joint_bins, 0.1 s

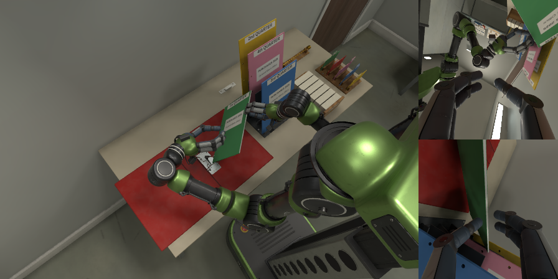R joints -36 -3 123 -12 -104 -12, 481 37 995, 68 44 -58, 32 54 78, 19, tips 0 -19 145, 12 18 146, -12 18 146. L joints 42 2 110 84 -104 -143, 405 246 1123, -12 -99 5, 93 -13 -34, 20, tips 0 19 145, 12 -18 146, -12 -18 146. Torso joints 679. Base. Camera 56 538 1922, 38 -28 -88, -50 -86 5

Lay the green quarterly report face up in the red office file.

128 128 125 128 131 128 28 128 128 128 128 128 128 128 128 128 128 128 128 128 128 128 41 128 128 128 128 128 128 128 128 128 128 128 128 128
